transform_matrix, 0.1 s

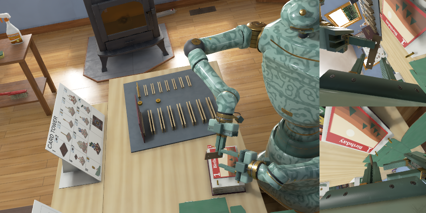R 594 5 149, 58 29 -76, -23 95 20, 3. L 618 52 168, 23 -96 -19, 58 29 -76, 44. Base. Camera 1203 674 1257, -37 -64 -67, -77 62 -16
right matrix: -0.781 -0.226 0.583 0.594 -0.056 0.954 0.294 0.005 -0.623 0.197 -0.757 0.149; gripper: 0.003
left matrix: -0.779 0.584 0.226 0.618 -0.062 0.286 -0.956 0.052 -0.623 -0.759 -0.187 0.168; gripper: 0.044
base: 0.000 0.000 0.000

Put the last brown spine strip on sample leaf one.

right matrix: -0.781 -0.226 0.583 0.594 -0.057 0.954 0.294 0.005 -0.622 0.196 -0.758 0.149; gripper: 0.000
left matrix: -0.773 0.589 0.236 0.618 -0.065 0.296 -0.953 0.047 -0.631 -0.752 -0.191 0.167
